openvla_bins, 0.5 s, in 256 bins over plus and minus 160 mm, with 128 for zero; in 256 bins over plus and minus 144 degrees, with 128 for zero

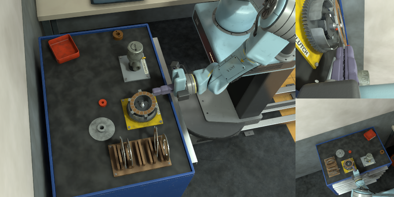R 27 -21 1035, -97 22 -7, -4 -45 -89, 1. Camera 935, 7 -52 -85

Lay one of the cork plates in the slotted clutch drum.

127 135 141 128 128 128 0
